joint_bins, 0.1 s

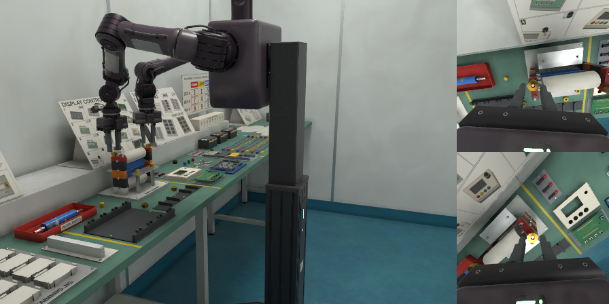R joints 96 24 -111 87 -71 6 11, 515 -109 196, 0 0 -100, -61 -79 0, 30. L joints 103 10 -127 76 -59 21 -36, 554 69 195, 0 0 -100, -23 -97 0, 30. Torso joints 849. Base. Camera -420 1302 525, 37 -90 -22, -93 -38 -1

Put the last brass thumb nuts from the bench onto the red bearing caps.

130 131 128 139 128 127 128 76 131 134 130 140 126 125 134 69 128 128 128 128
